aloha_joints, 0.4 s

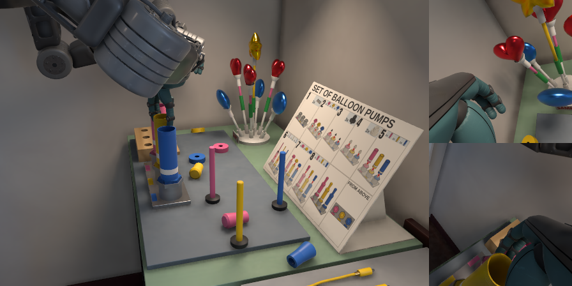R joints 46 32 -82 106 76 -57 -45, 328 27 964, 0 0 -100, -34 94 0, 55, tips 15 12 124, 23 81 125, 6 82 125, -10 40 66. L joints -3 13 2 118 -8 -86 36, 477 350 1014, 0 -1 -100, -81 -58 0, 56, tips 15 -11 125, 23 -82 126, 6 -83 125, -10 -40 66. Torso joints 532. Base. Camera 209 -912 1285, 25 89 -38, 96 -27 -1
[-0.057, 0.235, 0.035, 2.068, -0.137, -1.494, 0.635, 0.59, 0.015, -0.011, 0.125, 0.023, -0.082, 0.126, 0.006, -0.083, 0.125, -0.010, -0.040, 0.066, 0.811, 0.555, -1.429, 1.853, 1.318, -0.988, -0.784, 0.57, 0.015, 0.012, 0.124, 0.023, 0.081, 0.125, 0.006, 0.082, 0.125, -0.010, 0.040, 0.066, 0.532, 0.000, 0.000, 0.000]

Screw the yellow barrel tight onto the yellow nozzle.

[-0.057, 0.235, 0.036, 2.068, -0.136, -1.494, 0.635, 0.59, 0.015, -0.011, 0.125, 0.023, -0.082, 0.125, 0.006, -0.083, 0.125, -0.010, -0.040, 0.065, 0.955, 0.303, -1.507, 1.549, 1.628, -1.435, -1.605, 0.57, 0.015, 0.011, 0.124, 0.023, 0.082, 0.125, 0.006, 0.082, 0.125, -0.010, 0.041, 0.066, 0.532, 0.000, 0.000, 0.000]
